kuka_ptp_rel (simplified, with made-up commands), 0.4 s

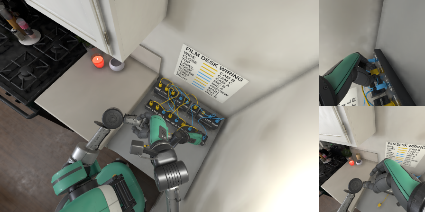R joints 139 -7 -48 47 102 -86 53, 400 203 507, -38 55 -74, 82 57 0, 10, tips 15 29 124, 15 65 126, 6 43 74, -10 40 66, -22 39 59. L joints 124 29 -119 87 51 -32 9, 723 78 56, 68 33 -66, -43 90 0, 5, tips 14 -34 124, 15 -62 126, 6 -45 62, -10 -43 56, -22 -42 51. Torso joints 159. Base. Camera 353 72 1028, 25 26 -93, 85 -52 8

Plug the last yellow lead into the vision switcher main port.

L: PTP_REL {A1 0.03, A2 -0.09, A3 0.00, A4 -0.16, A5 0.22, A6 0.04, A7 -0.18}
L: GRIP(0.0)
